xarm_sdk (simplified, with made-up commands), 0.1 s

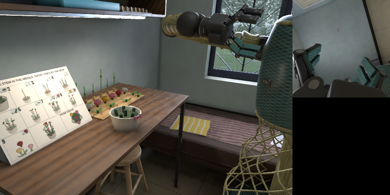R 456 271 457, -66 75 -10, -39 -45 -80, 112. Camera 839 855 493, -11 -93 -34, -99 11 2
arm.set_servo_cartesian([455.8, 271.5, 457.2, -97.4, 36.2, 36.8])
arm.set_gripper_position(849)

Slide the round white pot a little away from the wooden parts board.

arm.set_servo_cartesian([485.1, 249.3, 426.9, -105.5, 30.0, 35.2])
